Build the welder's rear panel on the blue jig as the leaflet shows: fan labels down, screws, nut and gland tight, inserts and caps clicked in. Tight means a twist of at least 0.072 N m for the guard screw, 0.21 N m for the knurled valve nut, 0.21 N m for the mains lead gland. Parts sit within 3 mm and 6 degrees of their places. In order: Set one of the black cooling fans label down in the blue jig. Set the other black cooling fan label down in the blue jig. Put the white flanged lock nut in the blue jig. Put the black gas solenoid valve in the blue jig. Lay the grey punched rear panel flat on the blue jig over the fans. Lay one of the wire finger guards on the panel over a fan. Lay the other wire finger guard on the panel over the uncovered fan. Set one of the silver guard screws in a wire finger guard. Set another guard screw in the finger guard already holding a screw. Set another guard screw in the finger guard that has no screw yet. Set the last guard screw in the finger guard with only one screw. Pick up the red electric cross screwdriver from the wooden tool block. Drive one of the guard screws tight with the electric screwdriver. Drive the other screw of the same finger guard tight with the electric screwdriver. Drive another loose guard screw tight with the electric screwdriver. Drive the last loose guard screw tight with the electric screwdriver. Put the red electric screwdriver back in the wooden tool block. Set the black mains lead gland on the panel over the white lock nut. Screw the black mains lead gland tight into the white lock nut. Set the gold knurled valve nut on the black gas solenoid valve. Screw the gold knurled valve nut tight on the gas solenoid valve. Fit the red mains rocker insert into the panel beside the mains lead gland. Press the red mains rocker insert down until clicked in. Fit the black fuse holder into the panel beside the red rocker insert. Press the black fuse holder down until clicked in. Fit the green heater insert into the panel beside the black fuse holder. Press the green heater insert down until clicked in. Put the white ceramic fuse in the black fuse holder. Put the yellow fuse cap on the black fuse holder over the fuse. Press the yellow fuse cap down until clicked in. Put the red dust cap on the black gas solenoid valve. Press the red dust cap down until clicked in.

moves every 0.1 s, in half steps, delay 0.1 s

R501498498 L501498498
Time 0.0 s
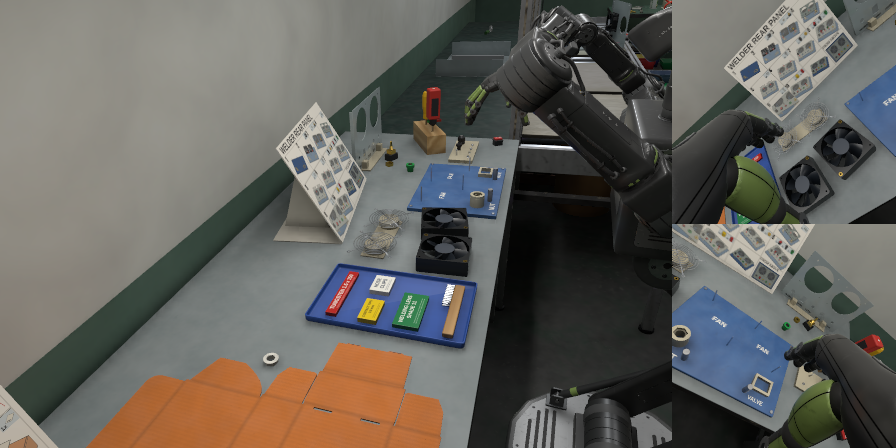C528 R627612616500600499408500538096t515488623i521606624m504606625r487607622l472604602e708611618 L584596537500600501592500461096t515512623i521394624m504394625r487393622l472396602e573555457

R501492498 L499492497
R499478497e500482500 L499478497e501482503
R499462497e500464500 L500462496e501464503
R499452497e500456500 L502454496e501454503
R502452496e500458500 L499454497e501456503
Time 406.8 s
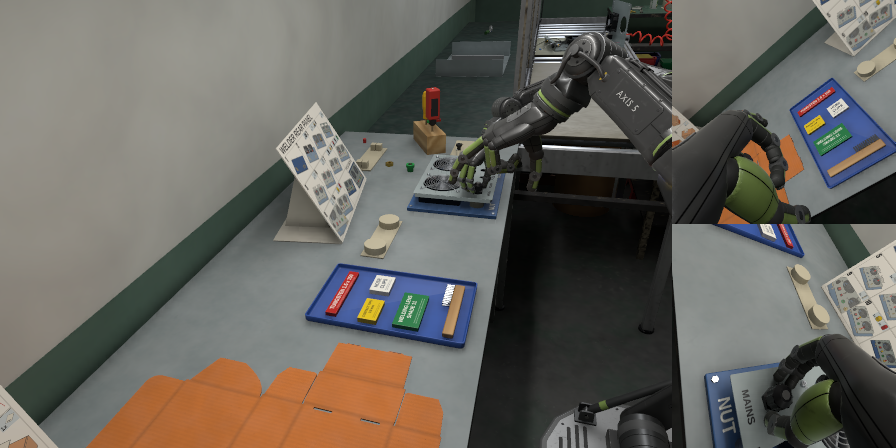C528 R587660588502600500414502450032t515523624i524570625m506570625r490540566l478539559e677593611 L564595449501600501594500466061t514494625i519469588m504368619r491467568l481466562e604574370

R501498498497422501500
R502500496497454501500
hold
hold
hold
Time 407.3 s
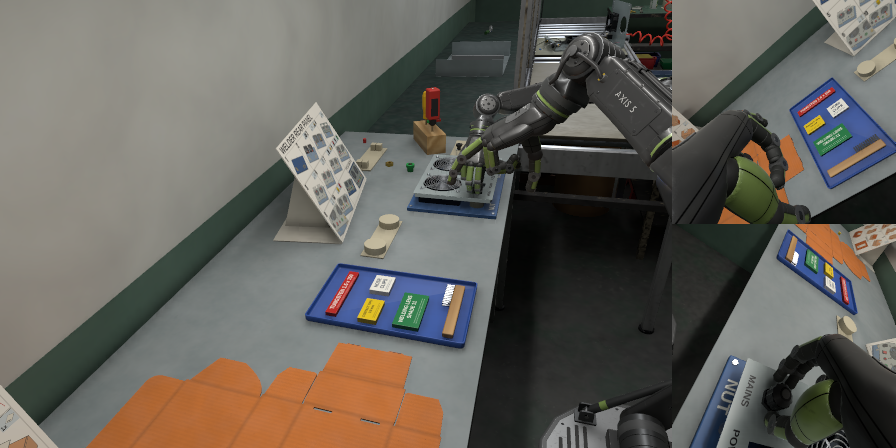C528 R587660587502600499449500414032t515523624i524570625m506570625r490540566l478539559e669600609 L563595449501600500594499466061t514494625i519469588m504368619r491467568l481466562e604574370

hold
Rt500504500i500497500m501497500
R500498500t500505500i500496500m501495500
Rt500505500i500496500
Rt500502500i500496500m500495500
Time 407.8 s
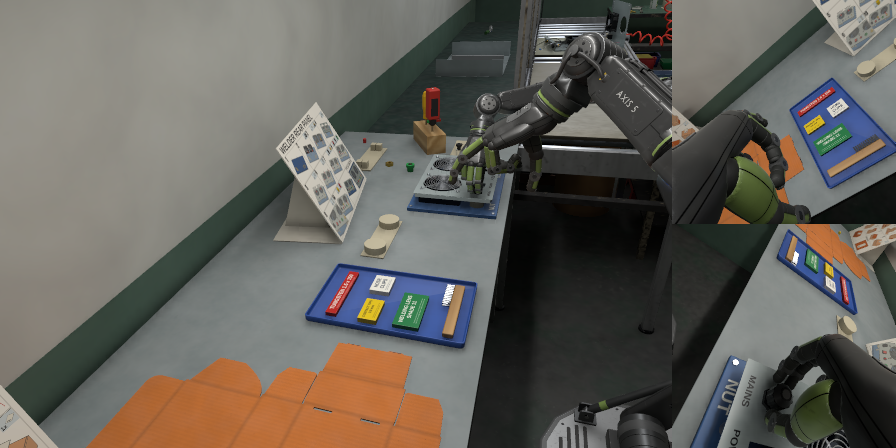C528 R587660587502600499449500414027t515526624i524568625m507568625r490540566l478539559e669600609 L564595449501600501594499466061t514494625i519469588m504368619r491467568l481466562e604574370

Rt500499500i500496500m500495500
Ri500496500m500495500
Rt500503499i499500500m500499500
Rt501511497i499498499m499498498r500500499l501500499
Rt502518495i499495498m499495497r500500497l501500497
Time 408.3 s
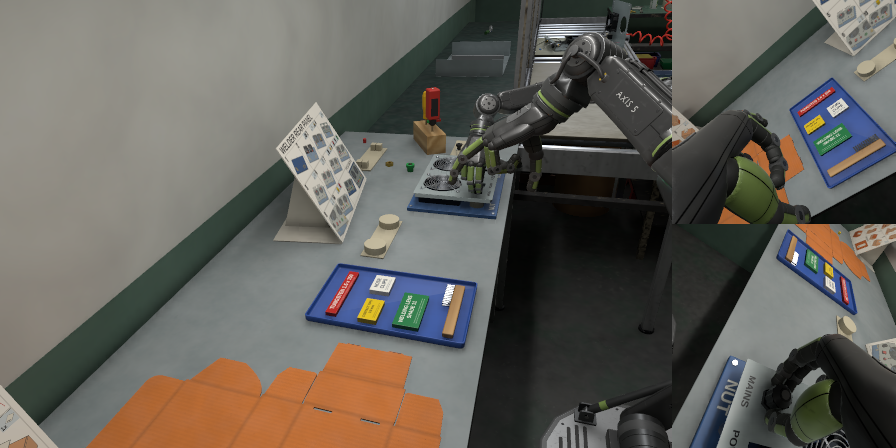C528 R587660587501600499449500414022t515525625i524564625m507562626r490540566l478539559e668599609 L564595449501600501594499466061t514494625i519469588m504368619r491467568l481466562e604574370

Rt502519495i499493498m499493497
Rt502517496i499492498r500500497
Rr500500497l501500498
R501498498502502501500l501501498
R501498498503532499500r500500497l500501498
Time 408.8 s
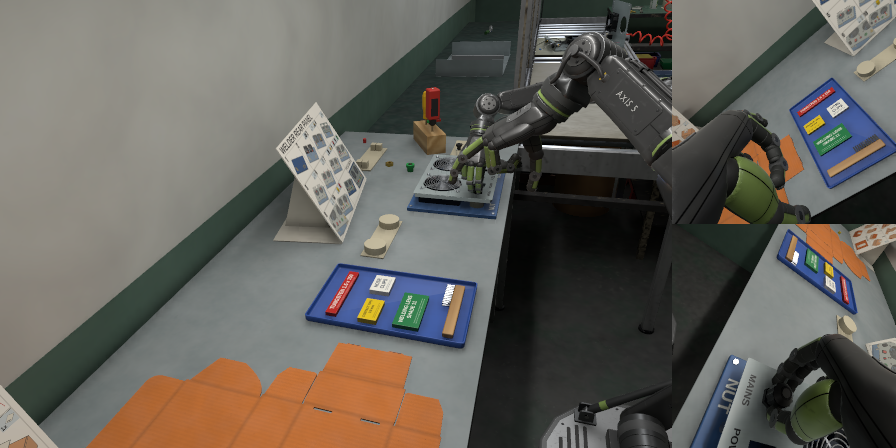C528 R587660588502600499449500414019t515529624i524564625m506563625r490540562l479539556e669600609 L564595449501600500594499466061t514494625i519469588m504368619r491467568l481466562e604574370

R501498498501568498500r500500497l500500498
R503498499500582500500
R503498499499578502500r500501498l500501498
R502496496500574500500
R502498496500570500500
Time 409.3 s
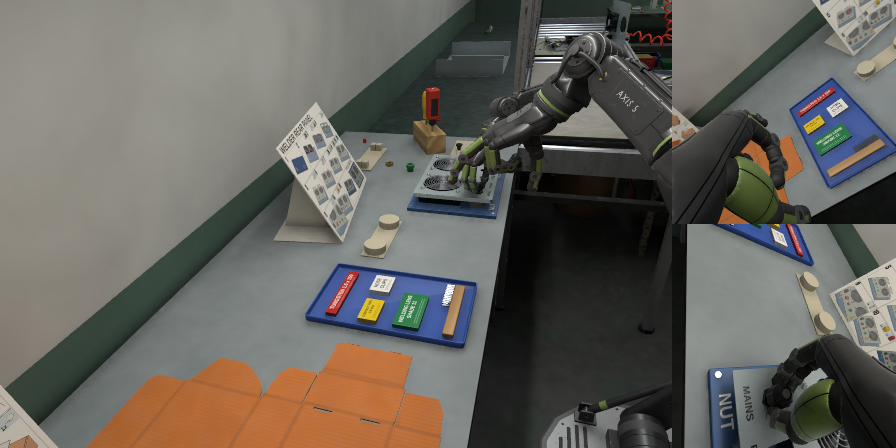C528 R587660588502600499412501453019t514529624i524564625m506562625r490540558l479540553e679597611 L564595449501600501594500466061t514494625i519469588m504368619r491467568l481466562e604574370

R502498496500570500500r499501499l500501499
R502498496500572500500e501514498
R500498496500578500500e488532497
R499496497500586500500r500501499
R499496497500562500500
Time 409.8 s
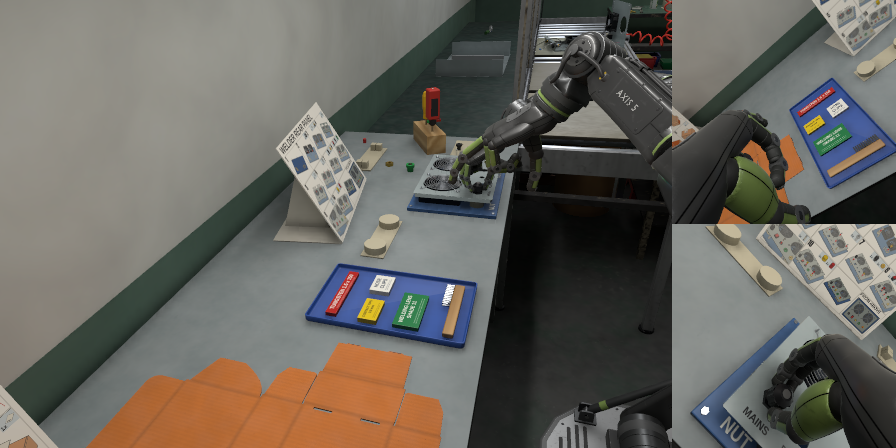C528 R587660588501600499402501517019t513529624i524564625m506562625r490541557l478542551e681599612 L564595449501600500594499466061t514494625i519469588m504368619r491467568l481466562e604573370

R499496497500528500500
hold
hold
hold
hold
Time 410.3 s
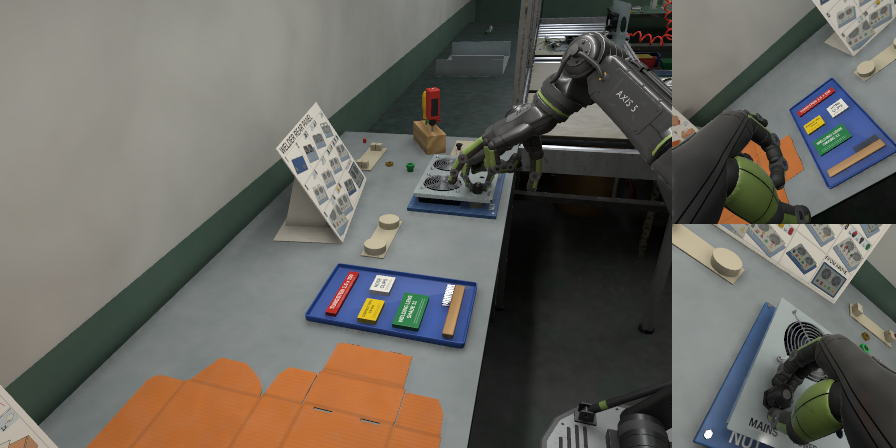C528 R587660588500600499410501544019t513529624i524563625m506562625r490542556l478542551e677601611 L564595449501600500594499466061t514494625i519469588m504368619r491467568l481466562e604574370

hold
Rt505517495r500501499
Rt506519494i499492497m500492497r500501500
Rt507534486i498484494m500486493r500500501l500500501
Rt510547473i496476489m499478488
R499498497t510547473
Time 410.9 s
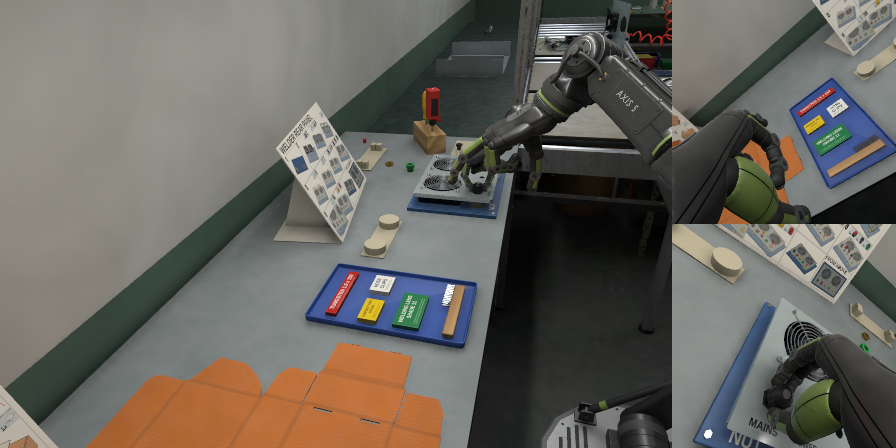C528 R587660588500600499410501544018t513529624i524563625m506562625r490542557l478542552e677601611 L564595449501600500594499466061t514494625i519469588m504368619r491467568l481466562e604574370

R499500497501502498500t510548472i498474489m498477488r500501499l500500499
R500500496501532498500
R500500496499572497500
R499500497499594497500
R497500497501598498500t506548472i501473488
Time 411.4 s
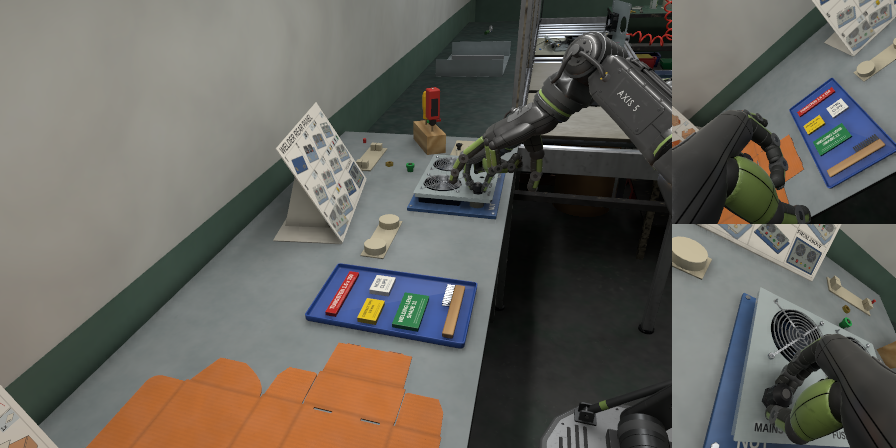C528 R588660588500600498430501571017t516530624i519564625m505561624r490543556l478542551e672602610 L564594449501600500594500466061t514494625i519469588m504368619r491467568l481466562e604574370

R497500497503568499500
R497500497501528498500
Ri496475489
hold
R499500497500502500500
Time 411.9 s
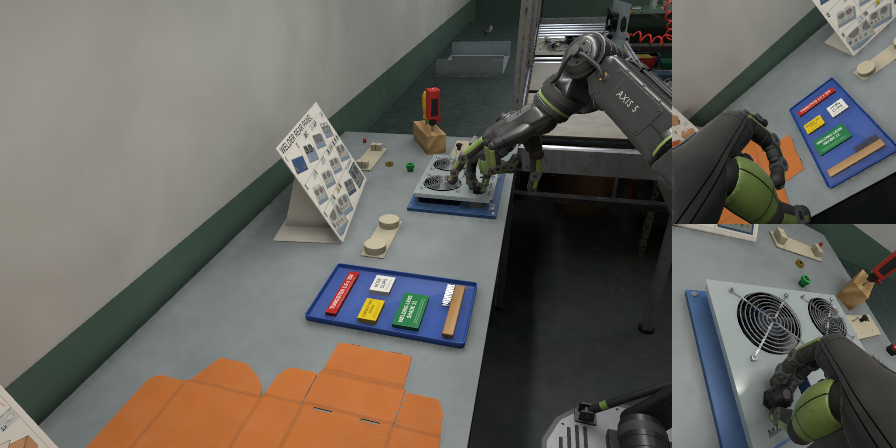C528 R588660588500600499462501593016t511530624i527561625m506562625r490543556l478542551e661605606 L564595449501600501594500466061t514494625i519469588m504368619r491467568l481466562e604574370

R498500499500528500500i493479490m499476487
R498500499499560497500e449508477
R501500498499580497500t515547472i492481491e435502468
R501502498499584497500e434482467
R501502498499584497500e434466466
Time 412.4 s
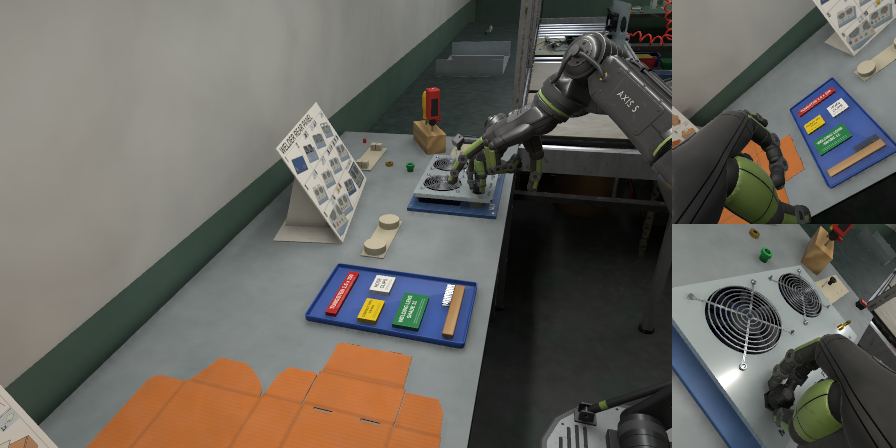C528 R587660587499600500506500600015t508531623i526560624m506563625r490543556l478542551e652606602 L564595449501600501594500466061t514494625i519469588m504368619r491467568l481466562e604574370

R503502499499582497500t517547472i495478489m499475486e441462466
R503500499499558497500e461472475
R503500499
hold
hold
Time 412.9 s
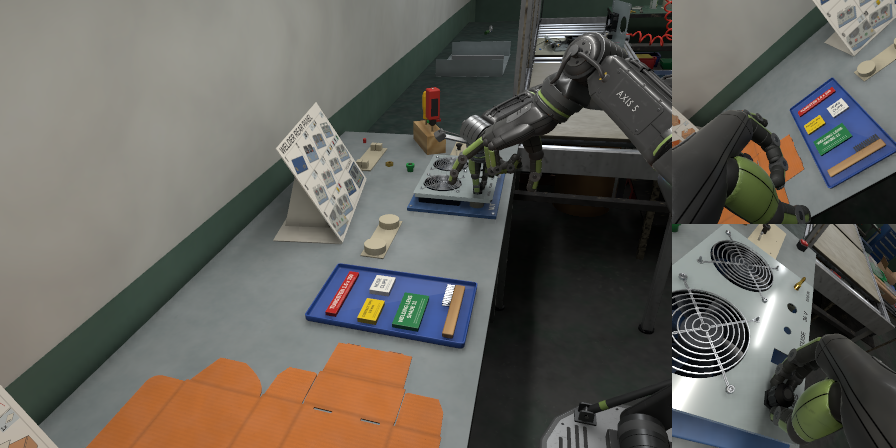C528 R587660587499600501551500586016t511531624i525561625m506563625r490543556l478542551e641599596 L564595449501600501594499466061t514494625i519469588m504368619r491467568l481466562e604573370

Rt513542478i495479491m499478489
Rt506519494i498491497m500490496
Rt500499500i500501500m500501500e495492498
R502500501498502499500t500497500i500502500m500503500
Rt500496500i500505500m500504500
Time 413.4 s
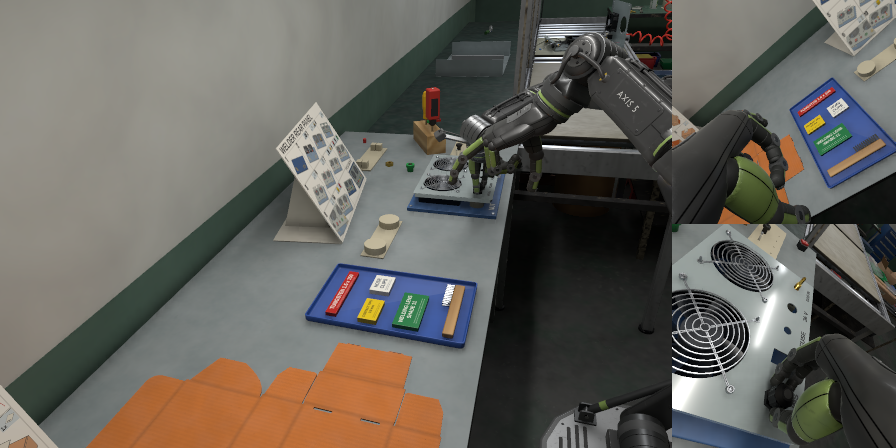C528 R587660587499600501551500586020t511529624i525563625m506564625r490543556l478542551e641598596 L564595449501600501594500466061t514494625i519469588m504368619r491467568l481466562e604573370

Rt502492500i500509500m500508500r500498503l501499503
Rt503494500i499509500m500508500r500497504l500499503
Rt503497500i499503500m500503500r500498507l501498506
Rt502501500m500499500l500499503
Rr500500504l500500503e498492499
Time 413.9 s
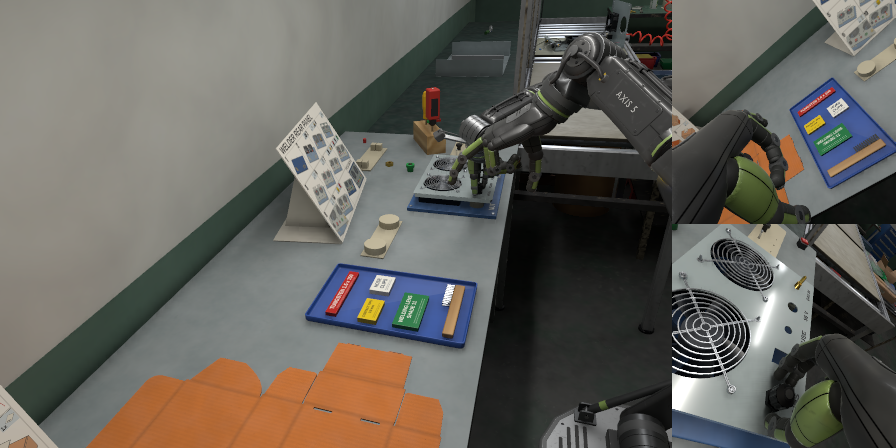C528 R587660587499600500551500586035t514522624i524572625m506572625r490540562l478540556e641598596 L563595449501600501594499466061t514494625i519469588m504368619r491467568l481466562e604574370

R503496499500498500500i499499501l500500502
R501496498500464500500r500500502e507466508
R502496501498422499500r500500502
R504496502498400499500l501500501e556468537
R505498502499394502500
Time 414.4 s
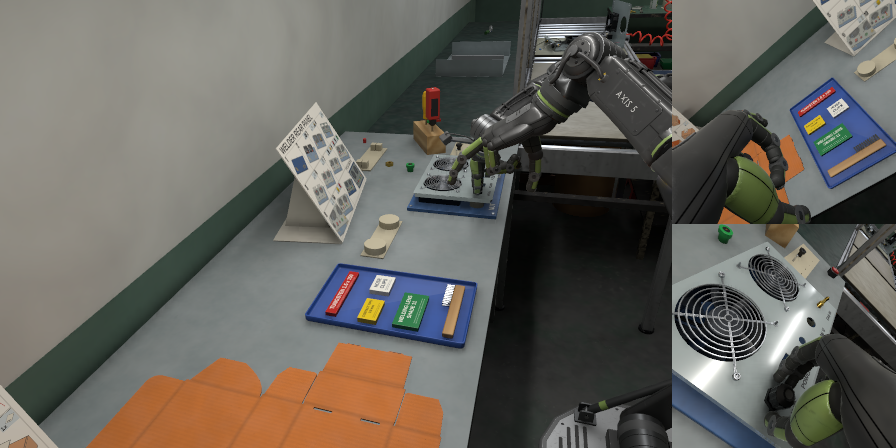C528 R587660587500600499517501599032t515523624i523570626m506570625r490540566l478540558e644592598 L563595449501600501594499466061t514494625i519469588m504368619r491467568l481466562e604573370

R504498502499394502500
R502498501499396502500l500499501
R500498500499396502500
R500498500499394502500
R502496501499402502500e578496518
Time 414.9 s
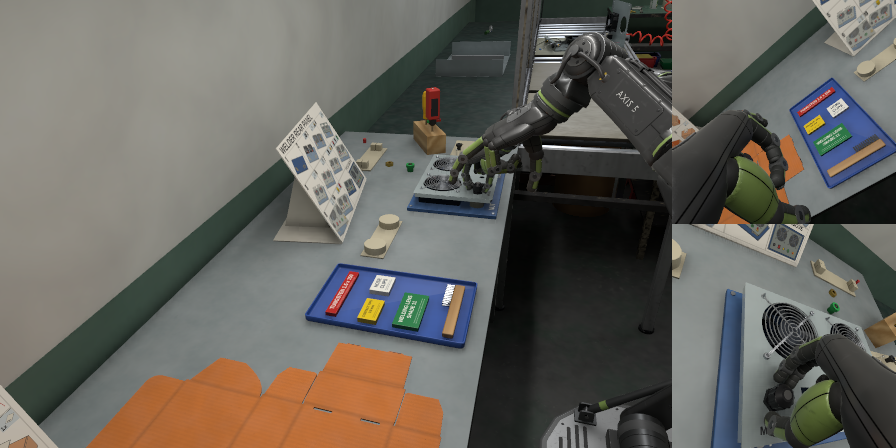C528 R587660587501600499427502569032t515523624i523570626m506570625r490540566l479539560e665590609 L564595449501600501594500466061t514494625i519469588m504368619r491467568l481466562e604574370

R502496501499412502500
R502496501497420501500
R500496500497428501500
R499498502499434502500
R499498502499436502500
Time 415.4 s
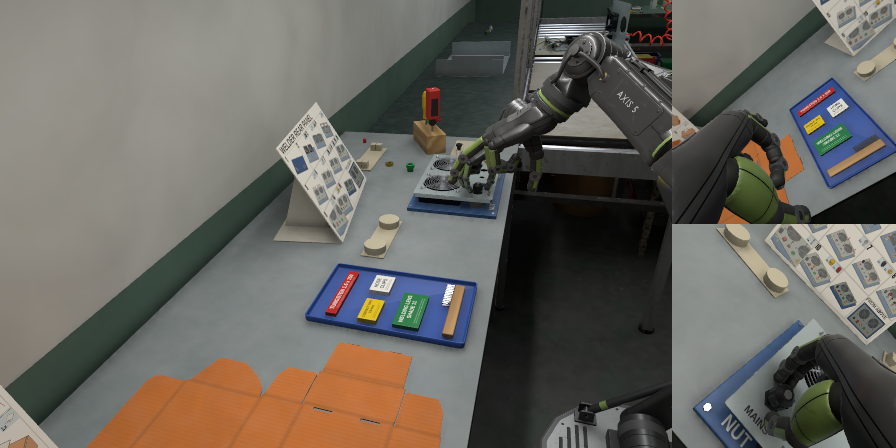C528 R587660587502600499400502499032t515523624i523570626m506570625r490540566l479539560e679590611 L564595449501600501594500466061t514494625i519469588m504368619r491467568l481466562e604574370

R501498503499438502500
R500498500499438502500
R501498498500436500500e479528497 Le498500499
R501498498500426500500e469546495 Le499500497
R500500500499414502500
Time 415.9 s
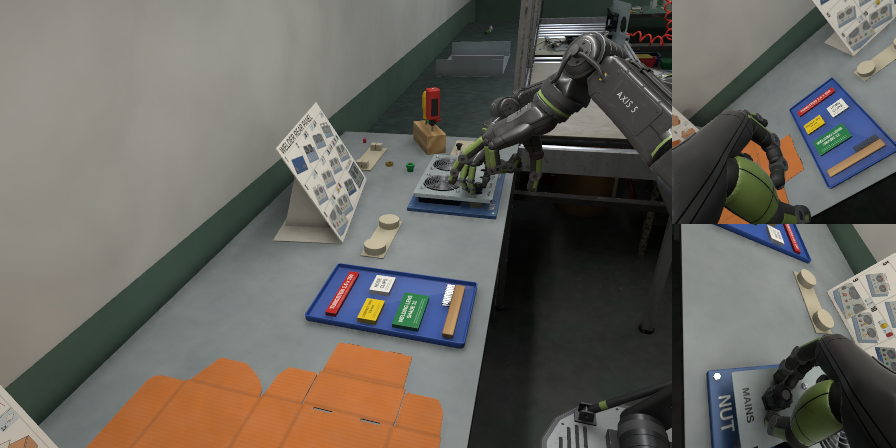C528 R587660587502600500417502444032t515523624i523570626m506570625r490540566l479539560e677593611 L564595449501600501594499466061t514494625i519469588m504368619r491467568l481466562e604574370

R501500498497422501500
R501496498497458501500
R503496499500488500500
hold
hold
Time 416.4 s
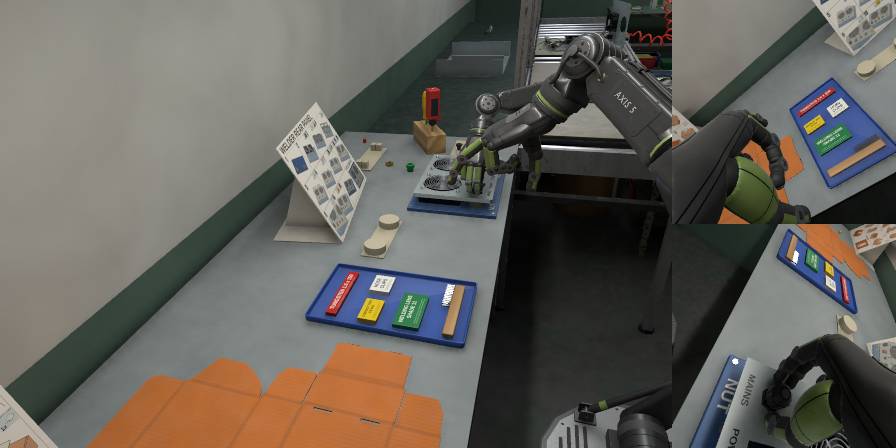C528 R587660587502600499449500414032t515523624i523570626m506570625r490540566l479539560e668599609 L563595449501600501594499466061t514494625i519469588m504368619r491467568l481466562e604574370

hold
Rt500504501i500494500m501495500
hold
Rt500504500i500493499m500495500
Rt500506500i500493500m500495500
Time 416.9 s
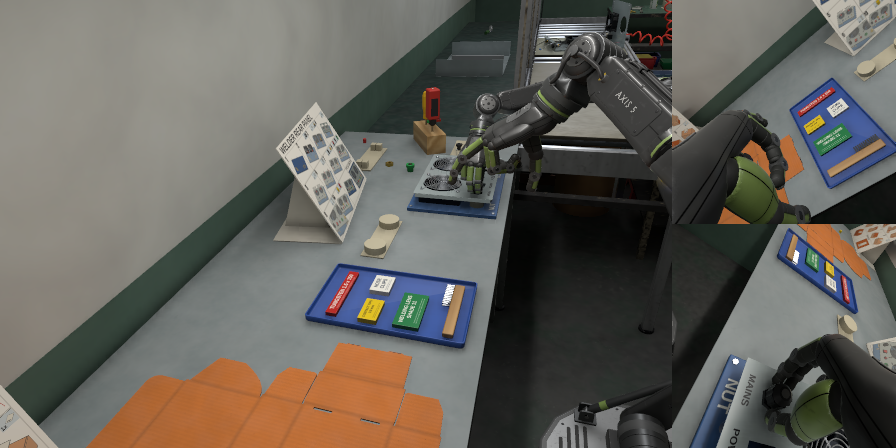C528 R587660587502600499448501414025t515526625i523565626m507566625r490540566l479539560e668599609 L563595449501600501594499466061t514494625i519469588m504368619r491467568l481466562e604574370

Rt500502500i500499500m500495500
R503498499m500495500
Rt501510498i499493498m500497499
Rt503529489i498483494m499489494r500500498l500501498
Rt505540482i497478492m499483491r500500497l501500497
R503500499l501501497
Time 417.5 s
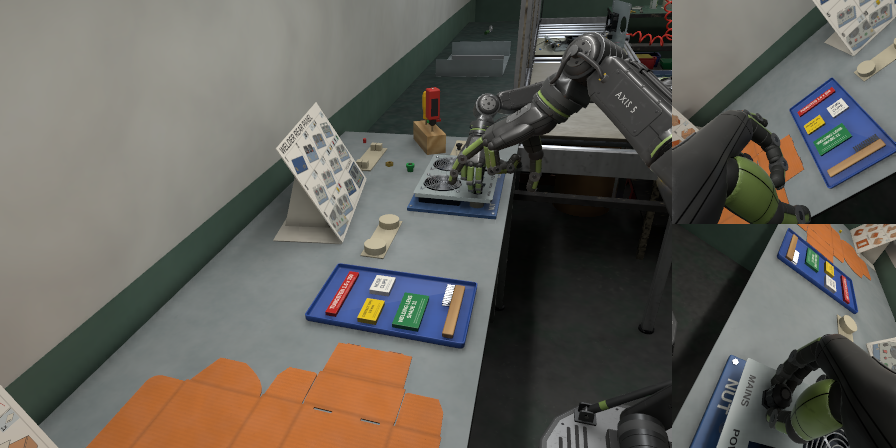C528 R587660587502600500448501414018t514529625i524563626m506561625r490540565l478539559e668599609 L564595449501600501594499466061t514494625i519469588m504368619r491467568l481466562e604574370

R503500499500504500500i496478491r500500497l501501497
R503502497500536500500t506541480i495476490m498482491r500500497
R503502497503572499500t507545476i495473489m498479489r500500497l500500498
R503500499502584501500t511549471i495472487m499477487r500500497l500500498
R499500502500578500500i498471487l500500498
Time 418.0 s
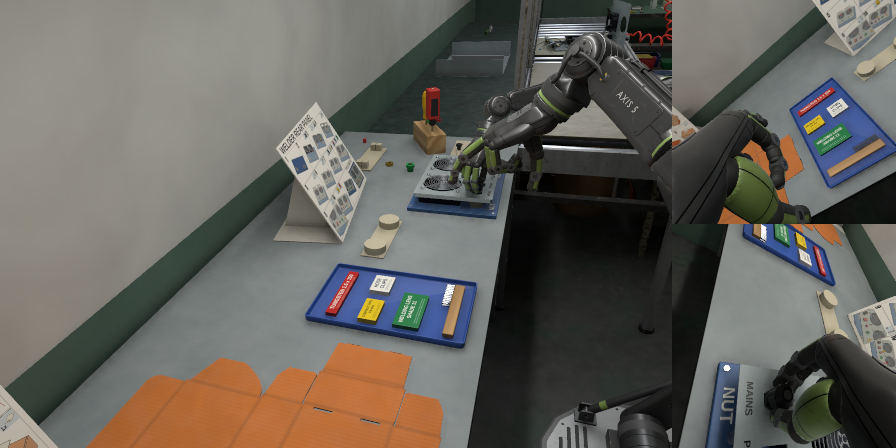C528 R587660587502600500423502437017t509530624i521562626m506562625r490540561l479540555e674598611 L564595449501600501594500466061t514494625i519469588m504368619r491467568l481466562e604574370

R499500502500566500500t515549471i497473487r500501497l500501498
R500500500501540503500t518548471i495476488m498476486l500501498
hold
R501498503500504500500t521549471m498475486r499501499l500501499
R500498504501502498500
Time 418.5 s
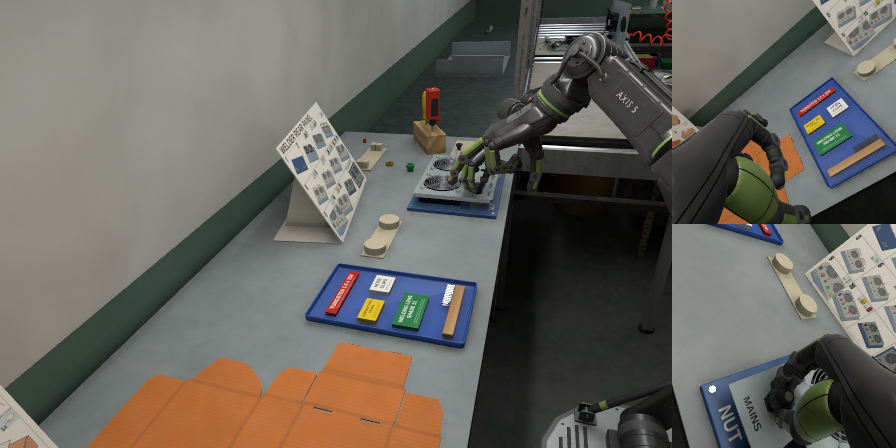C528 R587660587500600499405500470015t504530623i523559625m507562625r491541557l479541552e681596612 L564595449501600501594499466061t514494625i519469588m504368619r491467568l481466562e604574370

Rt522549471i496475488r499501499
R501498503503508499500
R501500503501532498500t523549470r500501499
R502500501501554498500
R502500501501568498500e501522498
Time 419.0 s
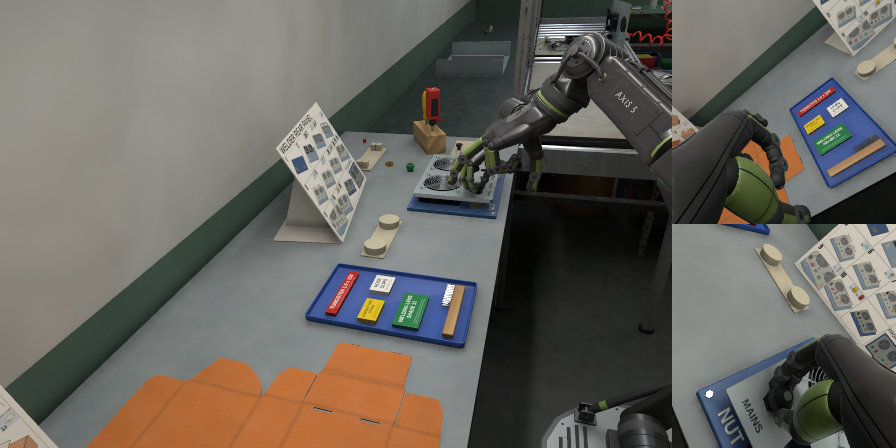C528 R587660587501600499401501485015t506530623i525558625m508562625r490542556l478542551e681596612 L564595449501600501594499466061t514494625i519469588m504368619r491467568l481466562e604574370

R503500499501582498500t523549469m497474485e486538496
R502498501501584498500
R500498500500556500500
Rt524549469i493475487m498473484
R500498500501506498500
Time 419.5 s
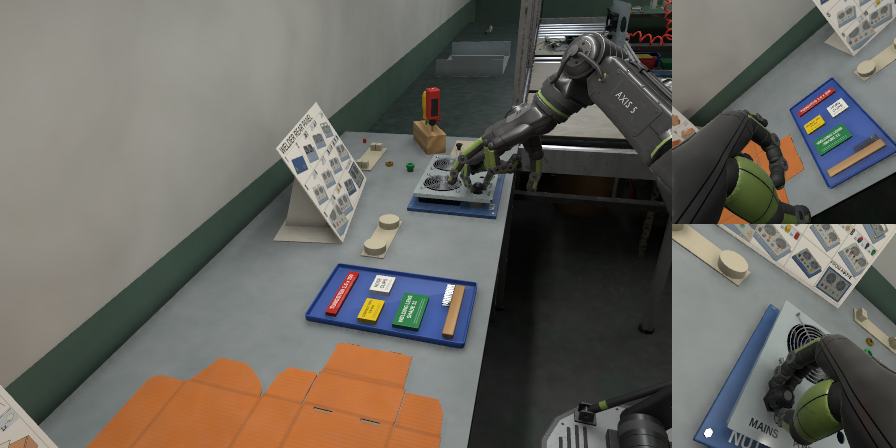C528 R587660587500600498409501541015t505531623i526558625m507563625r490543556l478542551e678601611 L564595449501600501594499466061t514494625i519469588m504368619r491467568l481466562e604574370

R501498498
Ri492473486m500476486
R499498497501508498500
R499498497501542498500
R501498498501578498500i492472485m501478487
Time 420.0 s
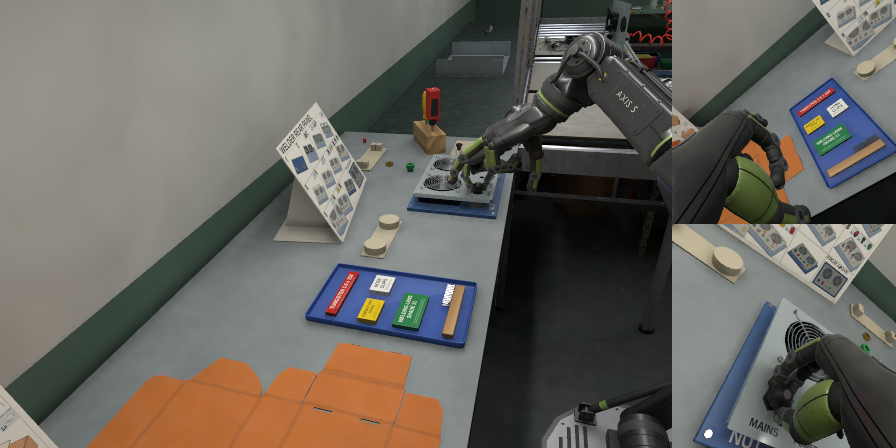C528 R587660588501600499412501547013t507531623i526559625m504560624r490543556l478542551e677601611 L564595449501600501594500466061t514494625i519469588m504368619r491467568l481466562e604574370

R501498498501596498500
R501498498501596498500
R501498498501562498500i492471484
R501498498501526498500
hold
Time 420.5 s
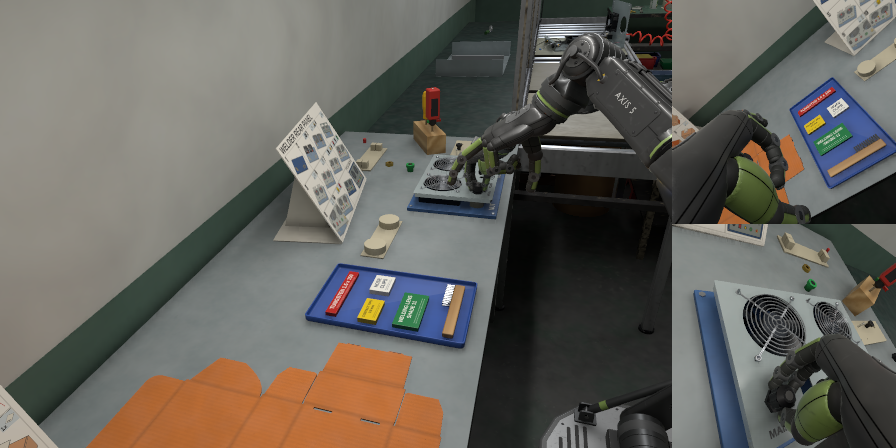C528 R587660587500600499459501591011t502533622i526557625m504561624r490543556l478542551e662606606 L563595449501600501594499466061t514494625i519469588m504368619r491467568l481466562e604574370

Rt527547470i493474485m501476486
Rt522539481i493479490m501481491
Rt509514497i497493497m500493497
Rt500499500i499501500m500501500
Rt500496500i499503500m501504500
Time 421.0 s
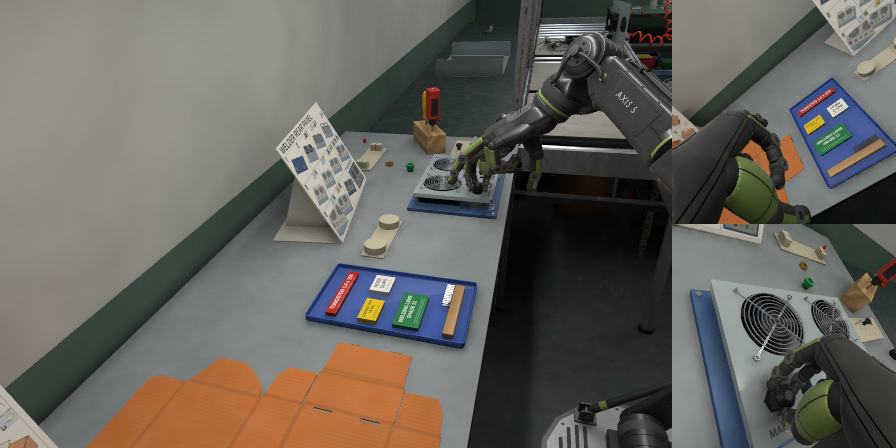C528 R587660587500600499460501592011t501533622i528557625m503561624r490543556l478542551e661606606 L564595449501600501594500466061t514494625i519469588m504368619r491467568l481466562e604574370

Rt501494500i500505500m500505500
R504498502t508487501i498514500m501512500r500500503l501498502
Rt511490502i498515500m502512500r500499504l500499503
Rt510495502i497509501m503505501r500498507l501498506
Rt506500501i498502500m502498500r500499504
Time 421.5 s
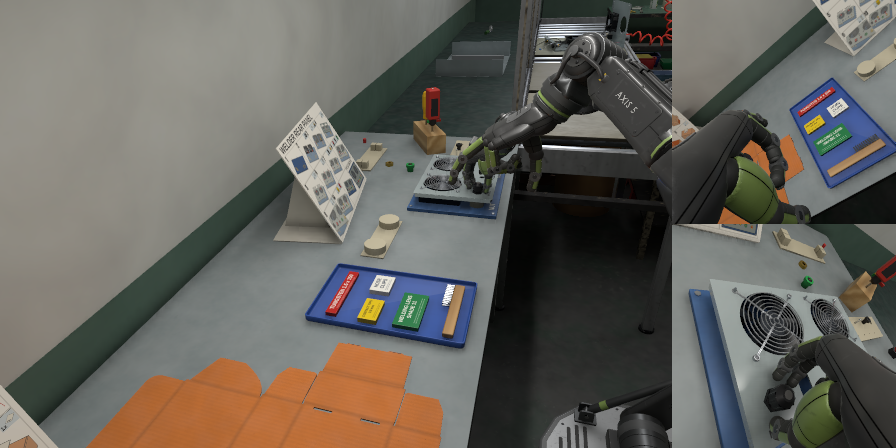C528 R587660587500600499461501592038t510520623i525573625m505575625r490542559l478541554e661606606 L564595449501600501594499466061t514494625i519469588m504368619r491467568l481466562e604574370

Ri499498500r500501503l500500503
R501494498t502501500m500498500r500500502l500500502
R503480499r500500502l500500502
R502464501
R502458501r500499501
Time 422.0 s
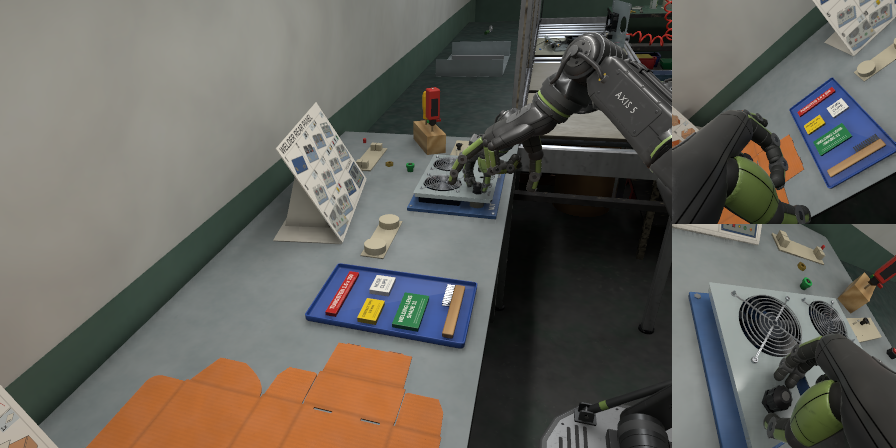C528 R587658587500600499461501592035t514521624i524572625m506572625r490541565l479540559e661605606 L563595449501600501594499466061t514494625i519469588m504368619r491467568l481466562e604574370

R502460501r500499501
R503476499
Rr500500501
hold
R502498501
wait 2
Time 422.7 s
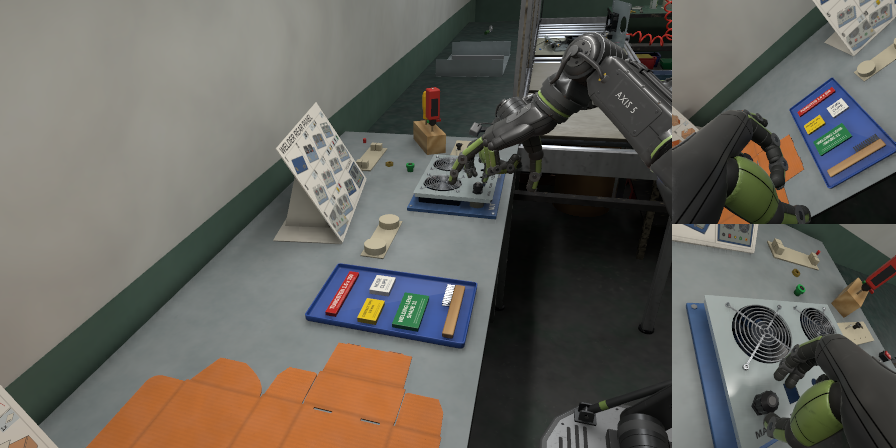C528 R587651587500600499461501592035t514521624i524572625m506572625r490540566l479540559e661603606 L564595449501600501594499466061t514494625i519469588m504368619r491467568l481466562e604574370

hold
R504496500
hold
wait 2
R498488510t501497500i500503500m500504500
R491480524
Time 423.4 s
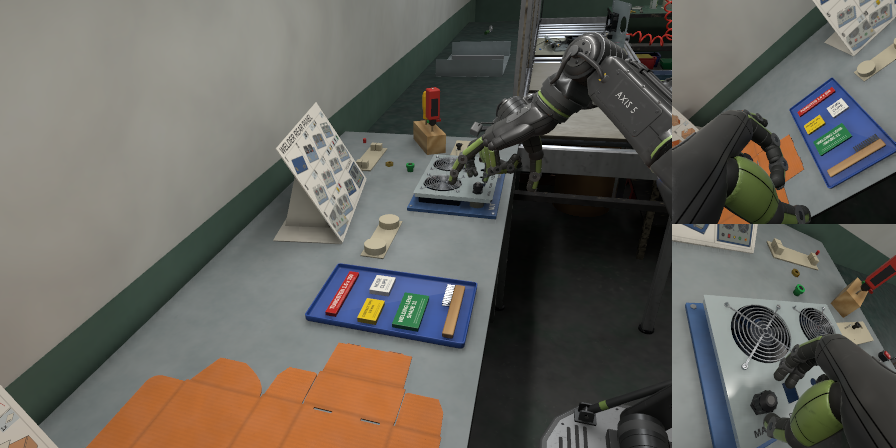C528 R587651587501600499461501592035t515521624i524572625m506572625r490540566l479540559e661603607 L564595449501600501594499466061t514494625i519469588m504368619r491467568l481466562e604574370

R479482550502500501500i500503500m500503500
R470490574t500499500e507490503
R464498589502498501500e507490503
R462502593e502494501
R463504595504500502500e490496498
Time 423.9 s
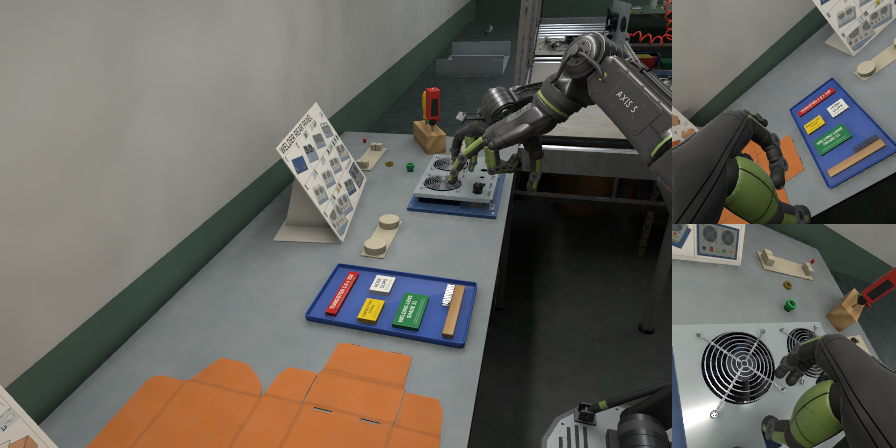C528 R580649605500600500460501592042t515518624i524575625m506576625r490540566l479540559e662600607 L564595449501600501594500466061t514494625i519469588m504368619r491467568l481466562e604574370

R461502594504500502500
R461502594504498502500
R460500592
R464504589
R467504582504500502500
